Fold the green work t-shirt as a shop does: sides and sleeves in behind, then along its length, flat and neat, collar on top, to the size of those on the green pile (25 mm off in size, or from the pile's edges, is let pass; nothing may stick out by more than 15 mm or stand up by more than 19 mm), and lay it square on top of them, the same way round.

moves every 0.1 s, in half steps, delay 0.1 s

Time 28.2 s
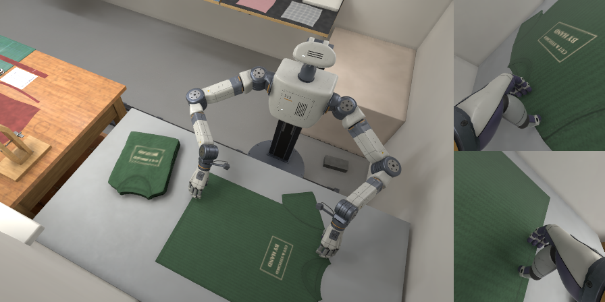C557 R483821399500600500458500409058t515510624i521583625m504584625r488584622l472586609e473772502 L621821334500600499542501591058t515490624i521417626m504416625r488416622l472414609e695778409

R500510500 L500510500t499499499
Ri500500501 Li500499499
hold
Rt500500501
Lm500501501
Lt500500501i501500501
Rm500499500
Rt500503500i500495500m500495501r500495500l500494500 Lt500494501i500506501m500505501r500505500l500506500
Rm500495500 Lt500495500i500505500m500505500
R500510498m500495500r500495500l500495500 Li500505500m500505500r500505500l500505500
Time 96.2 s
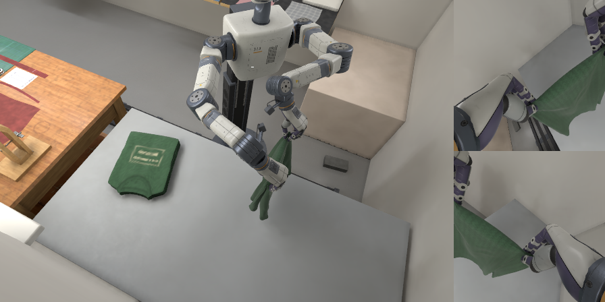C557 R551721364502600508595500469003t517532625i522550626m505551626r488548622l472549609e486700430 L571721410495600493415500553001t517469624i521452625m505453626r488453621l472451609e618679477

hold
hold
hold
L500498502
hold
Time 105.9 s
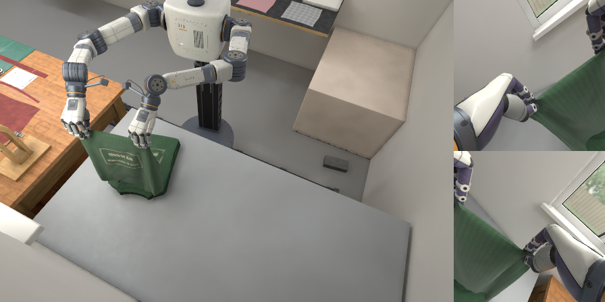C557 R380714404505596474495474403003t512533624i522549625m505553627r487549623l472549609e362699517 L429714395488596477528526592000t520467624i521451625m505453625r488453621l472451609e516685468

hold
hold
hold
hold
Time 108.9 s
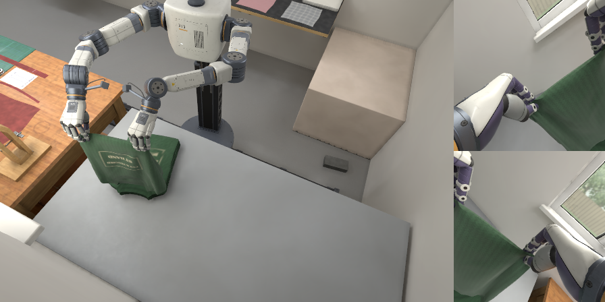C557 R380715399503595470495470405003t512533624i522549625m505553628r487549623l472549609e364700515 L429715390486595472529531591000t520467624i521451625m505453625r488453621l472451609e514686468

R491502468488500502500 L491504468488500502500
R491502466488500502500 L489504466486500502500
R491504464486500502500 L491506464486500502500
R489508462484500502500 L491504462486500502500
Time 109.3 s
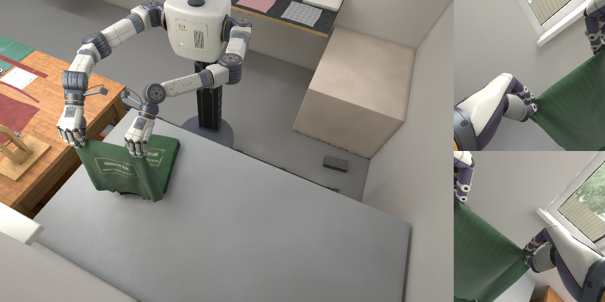C557 R378716392502592461496461408003t512533624i522549625m505553628r487549623l472549609e368702512 L427716383485592464528539588000t520467624i521450625m505453625r488453621l472451609e510689468

R491506460484500502500 L489506460484500502500
R489506460484500502500 L489506460482500503500
R491508460484500502500 L491508460484500502500
R491518464482500503500 L495516464482500505500
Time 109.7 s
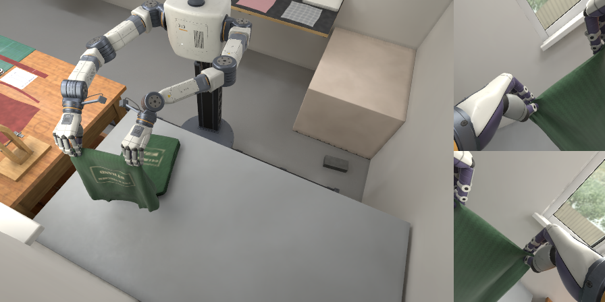C557 R376717383500588452497452412003t512533624i522550625m505553628r487549623l472549609e374704508 L424717375483587454527548583000t520467624i521450625m505453626r488453621l472451609e505693469

R493528470482500503500 L495528468482500505500
R493534472480502505500 L495534470480500505500
R495534474482502505500 L493534474482500503500e482524505
R497536480486500502500 L495534482486500502500
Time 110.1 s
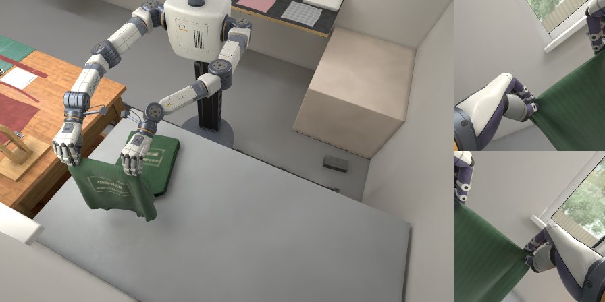C557 R374723377498581441498441419003t512534624i522550625m505554628r487549623l472549609e377709506 L423723368481581444526559576000t520466624i521450626m505453626r488453621l472451609e501698469

R498534486490500500500 L498534488490500502500m501512493
R500534492494500500500 L500536494
R500534496496500500500 L500534496496500500500
R498534500 L502534498
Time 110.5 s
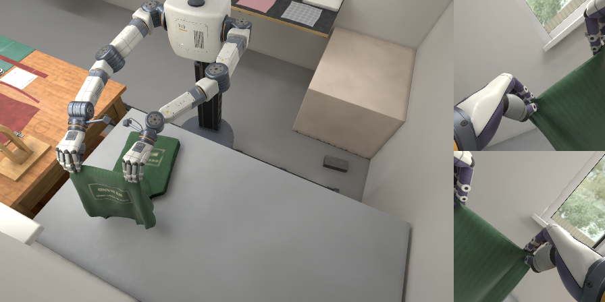C557 R374730375498578437498437422003t512534624i522550625m505554628r487549623l472549609e380713505 L423730366480578440526563573000t520466624i521450626m503454626r488453621l472451609e499703470

R500530500498500500500 L500530500
R500524500 L500526500
R500520500 L500520500498500500500
R500510500
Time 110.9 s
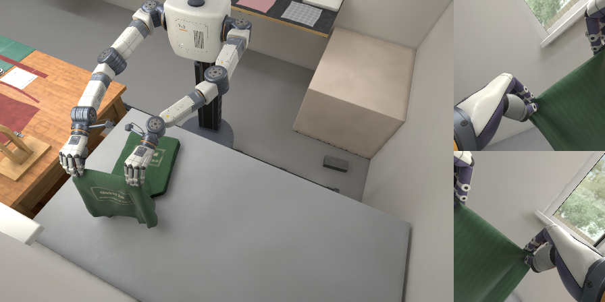C557 R374736375498577437498437423003t512534624i522550625m505554628r487549623l472549609e381716505 L423736366480577440526564573000t520466624i521450626m503454626r488453621l472451609e499707470

L502504500
hold
hold
hold
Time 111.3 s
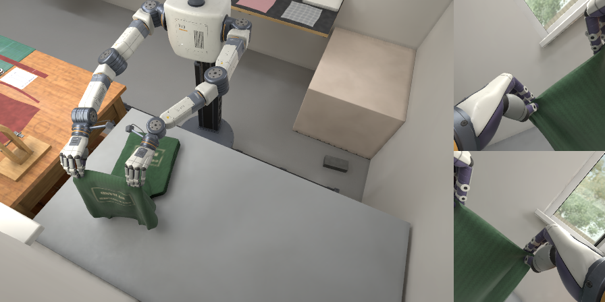C557 R374736375498577437498437423003t512534624i522550625m505554628r487549623l472549609e381716505 L423736366480577439526564572000t520466624i521450626m503454626r488453621l472451609e499707470

hold
hold
hold
hold
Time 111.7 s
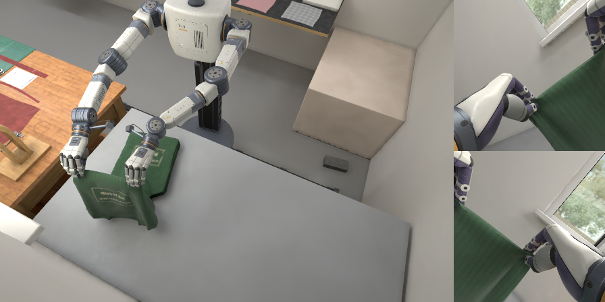C557 R374736375498577437498437423003t512534624i522550625m505554628r487549623l472549609e381716505 L423736366480577439526564573000t520466624i521450626m503454626r488453621l472451609e499707470

hold
hold
hold
hold
hold
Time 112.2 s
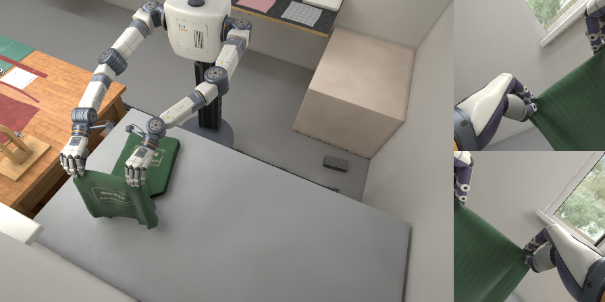C557 R374736375498577437498437423003t512534624i522550625m505554628r487549623l472549609e381716505 L423736366480577439526564573000t520466624i521450626m503454626r488453621l472451609e499707470

hold
hold
hold
R500502508 L500502508502498500500
R503504518502500500500e463502519 L503504518506498500500
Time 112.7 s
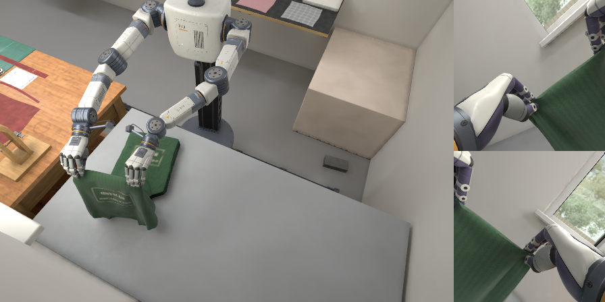C557 R374736375498577437498437423003t512534624i522550625m505554628r487549623l472549609e380717506 L423736366480577439526564573000t520466624i521450626m503454626r488453621l472451609e499707470

R503508526506500500500e457504523 L503504524508500500500
R503506530508500500500 L503506528508500500500
R505510532510498498500 L505510532508500498500
R505510532510498498500 L507510534510500498500e530486491
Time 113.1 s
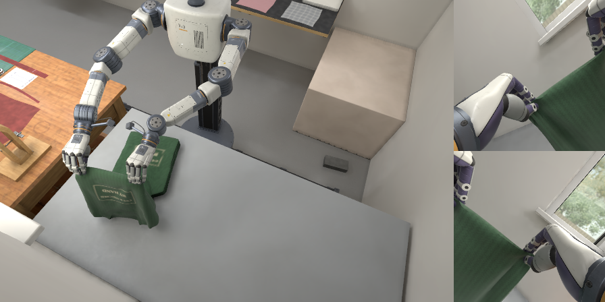C557 R375738380497580440498440420003t512534624i522550625m505554628r487549623l472549609e372718511 L423738371481580443525560576000t520466624i521450626m503454626r488453621l472451609e505706468

R507512536510500498500t509543478 L507510534512500498500
R507512538512500498500 L507512536512500498500
R507516540512500498500 L505516540512500498500
R507518540512500498500 L507518540514500498500
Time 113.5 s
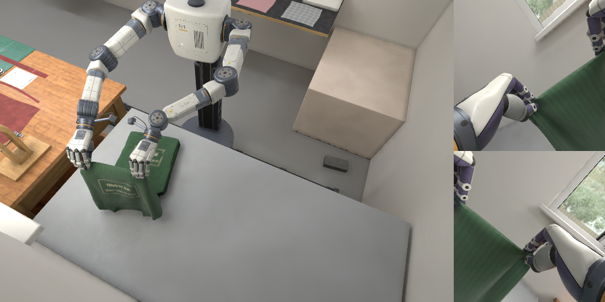C557 R376741387499584446498446416003t512534624i522550625m505554628r487549623l472549609e366720516 L425741378482584449526554580000t520466624i521450626m503454626r488453621l472451609e511704467

R507520540514500498500 L507520540514500498500
R507520540514500498500 L507522540514500498500
R507522540514498498500 L507524542514500498500
R505524540514498498500 L507524540514500498500e520494497
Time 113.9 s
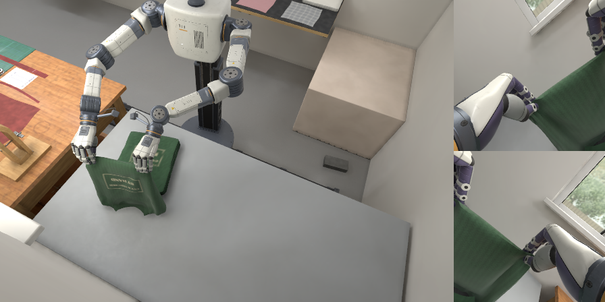C557 R378745396500589454497454411003t512534624i522550625m505554628r487549623l472549609e361722521 L426745387484589457527545585000t520466624i521450626m503454625r488453621l472451609e516704466

R507526540512500498500 L507524538514500498500e516494498
R507528538512500498500 L505526538512500498500e514496498
R505530536512500498500t509543477 L507530536512500498500e516506500
R505526534510500498500 L507528534510500498500e516504500
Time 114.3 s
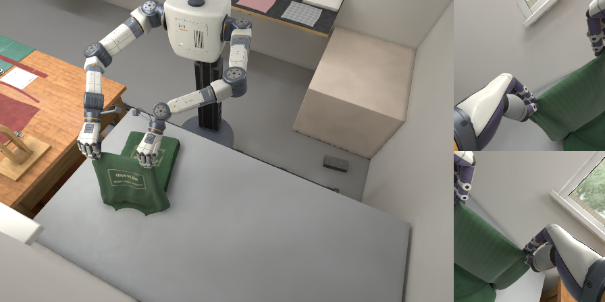C557 R379751404502592462496462408003t512533624i522549625m505553628r487549623l472549609e357723525 L428751395485593465527538589000t520466624i521450626m503454625r488453621l472451609e519704466

R507528534510500498500m500482490 L505526534510502498500
R507526534510500498500 L505524534510500498500
R505522530510500498500 L505522530510500500500
R503522528510500500500 L505524528510500500500
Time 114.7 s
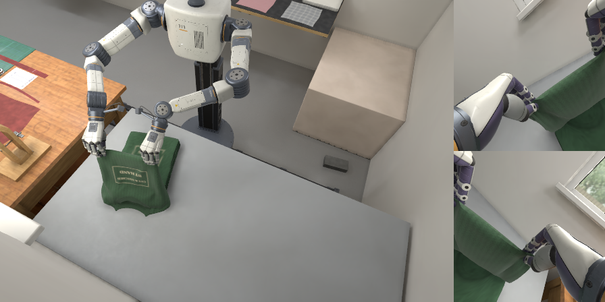C557 R380756411503595468495468405003t511533624i522549625m504553628r487549623l472549609e354726529 L429756402486595472528531591000t520466624i521450626m503454625r488453621l472451609e521705466

R505520526508500500500 L505520526508500498500
R505520524508500498500 L505518524508500498500
R503518522508500498500e492498510 L503516522
R503512518e492494508 L503514518506500500500
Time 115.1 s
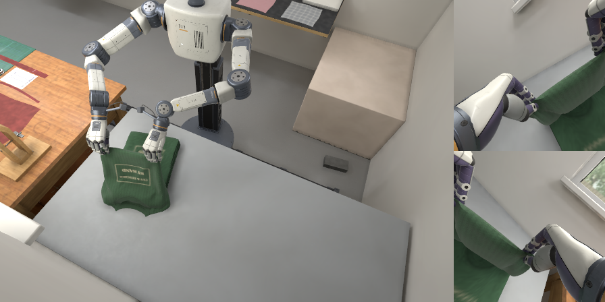C557 R381761416504596474495474404003t511533624i522549625m503553628r487549622l472549609e353726531 L430760408487596477528526592000t520466624i521450626m503454625r488453621l472451609e523707466

R502506510
hold
R500500500502500500500
hold
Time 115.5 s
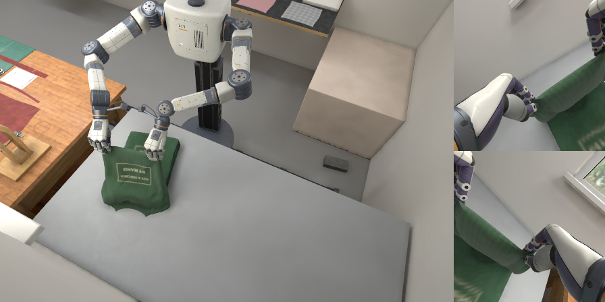C557 R381762418504597475495475403003t511533624i522549625m503553628r487549622l472549609e352726532 L430762410487597479528524593000t520466624i521450626m503454625r488453621l472451609e523707466

hold
hold
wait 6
R502504506 L502506508
R504508512500500498500 L504512514498502498500
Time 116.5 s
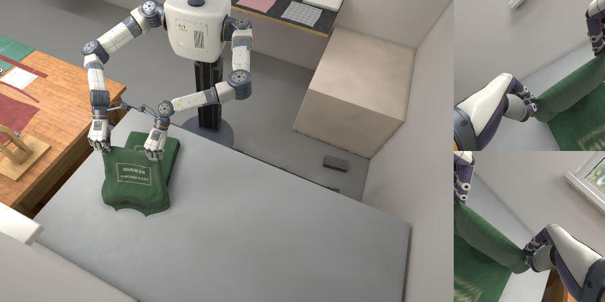C557 R382762418504597476495476403003t511533624i522549625m503553628r487549622l472549609e352726532 L430762410487597479528524593000t520466624i521450626m503454625r488453621l472451609e523707466

R505512518 L507516518
R503514522 L505516520
R505518524 L505518524
R503520526498500500500 L505520526498500500500
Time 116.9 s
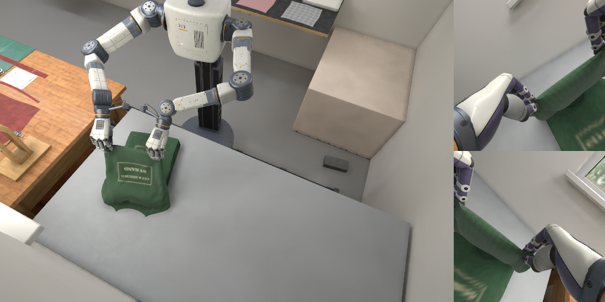C557 R383765423505597475495476403003t511533624i522549625m503553628r487549622l472549609e350728535 L431765414488597478529525592000t520466624i521450626m503454625r488453621l472451609e525709466

R505522528 L505522528
R505524530 L505524530e510508502
R505524532 L507524532e510508502
R505526534500500500500 L507526532498500500500e510514502
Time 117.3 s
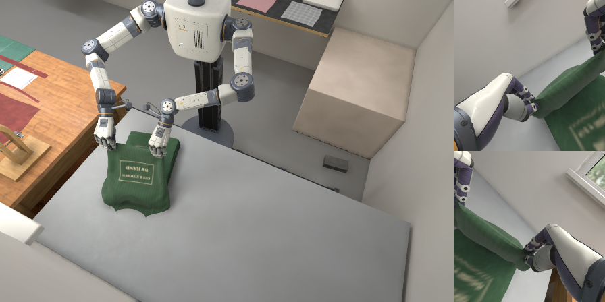C557 R383770428504597474495474403003t511533624i522549625m503553628r487549622l472549609e348730540 L432770420487596477529526592000t520466624i521450626m503454625r488453621l472451609e527711466

R507528536498500500500 L505528534e508518502
R507528536 L505528536e506518502
R505526536 L505528536e506514502
R505528536498500500500 L507532538498500500500e504516502
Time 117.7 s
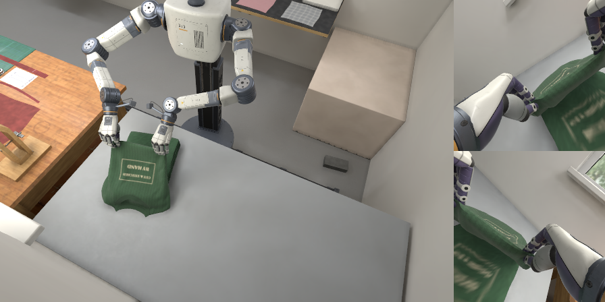C557 R385776436504596473495473404003t511533624i522549625m503553628r487549622l472549609e346733546 L434776427487596476529527592000t520466624i521450626m503454625r488453621l472451609e528715466

R507530538 L507530538
R507532540 L507530538
R507530540 L507530538498500500500
R507530540498500500500 L509532540
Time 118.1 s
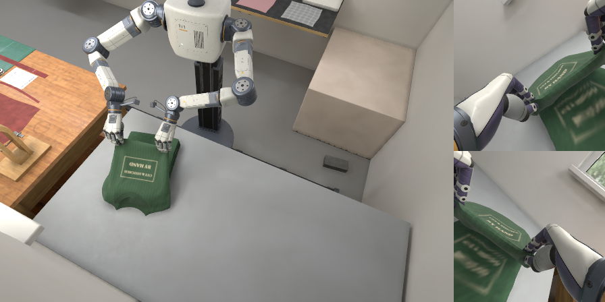C557 R386782443504596472495472404003t511533624i522549625m503553628r487549622l472549609e344737553 L435782435487596474529528591000t520466624i521450626m503454625r488453621l472451609e529719467

R507530538 L507530540
R507530540 L507530538498500500500e498518504
R505530538498500500500 L505530538
R507530538 L507530538498500500500
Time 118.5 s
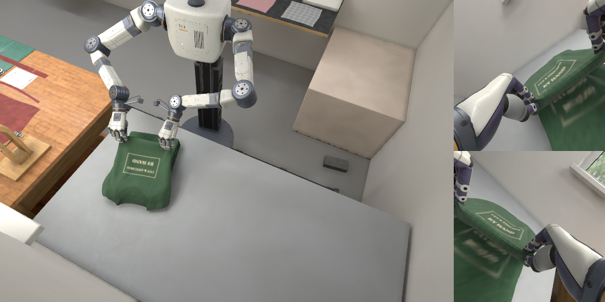C557 R388788451504595470495471405003t511533624i522550625m503553628r487549622l472549609e343739559 L436788442487595473529530591000t520466624i521450626m503454625r488453621l472451609e529723468

R505530538 L507530538
R507528536498498500500 L507528536
R507528534 L507528536498500500500
R505528534496500502500e499506526 L507528534496500500500e494520506
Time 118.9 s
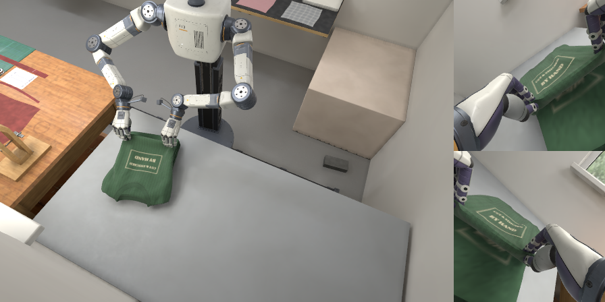C557 R389794458504595469496469405003t511533624i522550625m503553628r487549622l472549609e343742566 L438794450487595472529531591000t520466624i521450626m503454625r488453621l472451609e529729469

R505526532 L505526532496500500500e492518506
R505524532498500500500 L503524530496500502500e492520506
R505524530498500500500 L505524530e494524508
R505522528 L505522528498500500500e496518506
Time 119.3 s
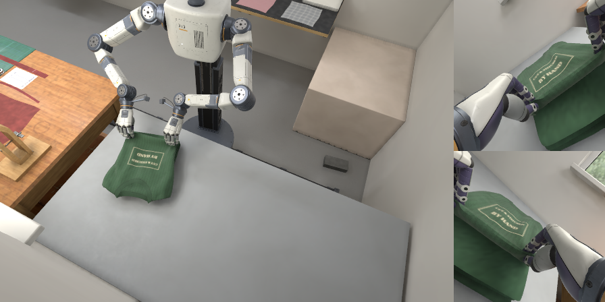C557 R390799465503594467496467406003t511533624i522550625m503553628r487549622l472549609e343743571 L439799456486594469528534590000t520466624i521450626m503454625r488453621l472451609e528733471

R505518526498500500500 L505518526
R505514524 L505516524
R503512522 L505512522
R503510518 L505512520
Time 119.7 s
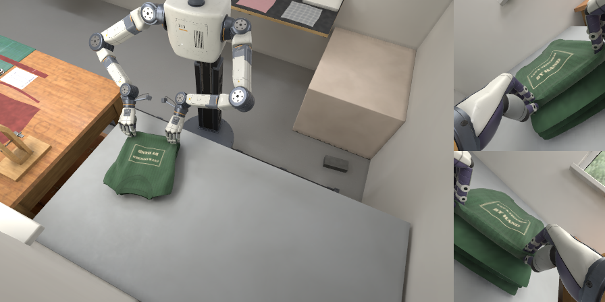C557 R391802469503594466496466406003t511533624i522550625m503553628r487549622l472549609e343745575 L440803461486594469529534590000t520466624i521450626m503454626r488453621l472451609e527736472

R502508512
L500504504
hold
hold
R500500504 L500500504
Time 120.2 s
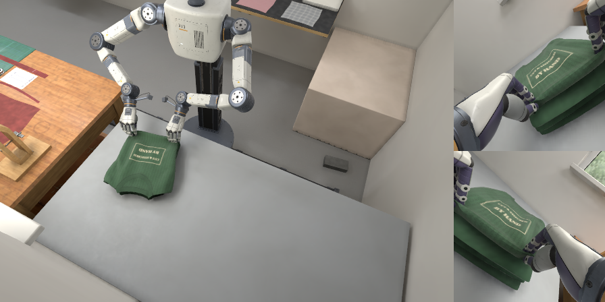C557 R391803471503594466496466406003t511533624i522550625m503553628r487549622l472549609e343745576 L440803462486594469529534590000t520466624i521450626m503454626r488453621l472451609e527737472

R500498508 L500498508
R500498510 L500498510
R500498510 L502498510
R502500512 L502500512
